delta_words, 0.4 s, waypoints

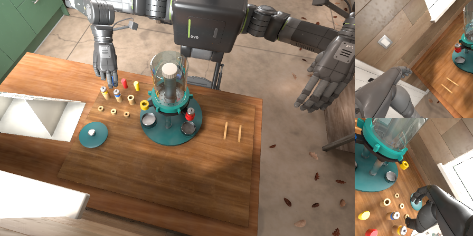R -240 584 462, -19 98 -4, 21 0 -98, 42, tips 15 18 124, 24 75 125, 6 75 125, -10 40 66, -22 39 60. L 356 423 311, 0 100 0, 49 0 87, 96, tips 15 22 118, 21 -116 118, 4 -116 119, -12 -117 115, -28 -113 96. Base. Camera 755, 1 89 45, 100 -1 0

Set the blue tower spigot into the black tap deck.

R left 5 down 53 away 11 ccw 6 close 1t501500499i500499500m500499500r500500500l500500500 L right 0 tipaway 0t500500500m500500500r500501501l500500500 B500500500
